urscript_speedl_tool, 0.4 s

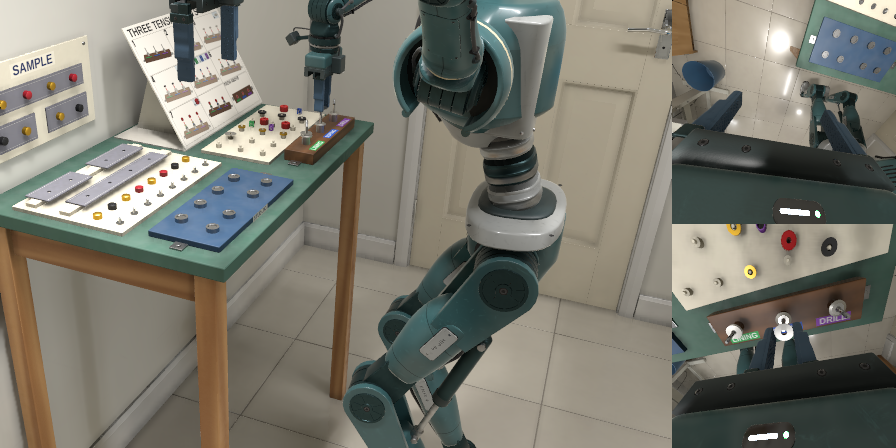R -5 514 1598, 0 100 0, 35 0 94, 25. L -155 261 969, 0 100 0, 32 0 95, 110. Base. Camera 1466, 2 45 89, 100 -5 0

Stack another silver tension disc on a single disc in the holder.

speedl(in_tool([-0.001, 0.001, 0.068, 0.00, 0.00, 0.00]), a=5) # right
rq_move(206) # right
speedl(in_tool([0.000, 0.000, 0.000, 0.00, 0.00, 0.00]), a=5) # left
rq_move(0) # left
set_base([0.000, 0.000, 0.000])
